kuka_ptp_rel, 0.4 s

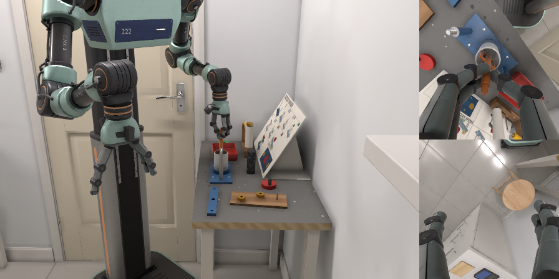R joints 18 20 96 21 -114 -88, 492 -347 293, 0 0 -100, 0 100 0, 126, tips 0 -75 146, 12 74 147, -12 74 147. L joints -42 19 130 13 -85 10, 201 285 172, 2 1 -100, -100 3 -2, 0, tips 0 9 145, 12 -7 146, -12 -9 146. Torso joints 932. Base. Camera 1191 -765 672, -67 66 -34, 71 71 0

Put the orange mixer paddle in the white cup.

R: PTP_REL {A1 -0.13, A2 0.13, A3 0.20, A4 0.17, A5 -0.01, A6 0.09}
L: PTP_REL {A1 1.15, A2 -2.95, A3 -6.18, A4 -1.79, A5 4.90, A6 -3.01}
L: GRIP(0.2)
